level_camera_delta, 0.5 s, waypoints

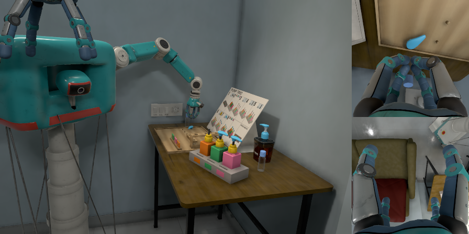R -193 6 410, 0 100 0, 54 0 84, 126, tips 0 -73 123, 72 0 123, 0 72 123, -72 0 123. L 113 386 1485, -7 99 15, -31 12 -94, 8, tips 0 10 123, 11 0 123, 0 -11 123, -10 0 123. Base. Camera 1222, 1 26 97, 100 -3 0

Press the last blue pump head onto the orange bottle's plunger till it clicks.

R500499500500500500500 L494534504501499501501t500501501i500500500m500499500r500500500 B500500500
